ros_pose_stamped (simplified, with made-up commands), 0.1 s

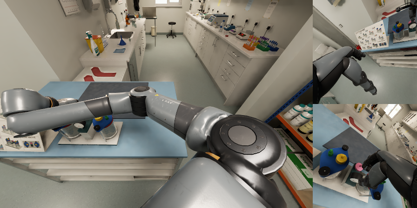R 626 52 207, 0 0 -100, 72 -70 0, 34, tips 16 21 123, 26 72 124, 6 72 124, -13 40 67. L 371 481 404, 0 0 -100, -100 0 0, 96, tips 17 13 122, 29 -106 123, 6 -107 125, -18 -107 121. Base. Head -38 45. Camera 114 -50 629, 56 -44 -71, -62 -79 0
right_pose: {position: {x: 0.6256, y: 0.0519, z: 0.2073}, orientation: {x: -0.921, y: -0.389, z: 0.000, w: 0.001}}
right_gripper: {position: 0.0343}
right_thumb: {thumb_x: 0.0164, thumb_y: 0.0210, thumb_z: 0.1232}
right_index: {index_x: 0.0258, index_y: 0.0715, index_z: 0.1244}
right_middle: {middle_x: 0.0056, middle_y: 0.0720, middle_z: 0.1241}
right_ring: {ring_x: -0.0131, ring_y: 0.0405, ring_z: 0.0668}
left_pose: {position: {x: 0.3709, y: 0.4813, z: 0.4040}, orientation: {x: 0.707, y: -0.707, z: 0.000, w: 0.000}}
left_gripper: {position: 0.0960}
left_thumb: {thumb_x: 0.0169, thumb_y: 0.0127, thumb_z: 0.1219}
left_index: {index_x: 0.0291, index_y: -0.1060, index_z: 0.1235}
left_middle: {middle_x: 0.0056, middle_y: -0.1069, middle_z: 0.1246}
left_ring: {ring_x: -0.0180, ring_y: -0.1070, ring_z: 0.1210}
base: {forward: 0.0000, left: 0.0000, turn_left: 0.000}
head: {pan: -0.665, tilt: 0.785}

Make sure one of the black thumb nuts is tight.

right_pose: {position: {x: 0.6261, y: 0.0517, z: 0.2175}, orientation: {x: -0.921, y: -0.389, z: 0.000, w: 0.000}}
right_gripper: {position: 0.0339}
right_thumb: {thumb_x: 0.0157, thumb_y: 0.0203, thumb_z: 0.1232}
right_index: {index_x: 0.0259, index_y: 0.0708, index_z: 0.1243}
right_middle: {middle_x: 0.0056, middle_y: 0.0719, middle_z: 0.1240}
right_ring: {ring_x: -0.0133, ring_y: 0.0404, ring_z: 0.0662}
left_pose: {position: {x: 0.3709, y: 0.4812, z: 0.4041}, orientation: {x: 0.707, y: -0.707, z: 0.001, w: -0.001}}
head: {pan: -0.663, tilt: 0.785}
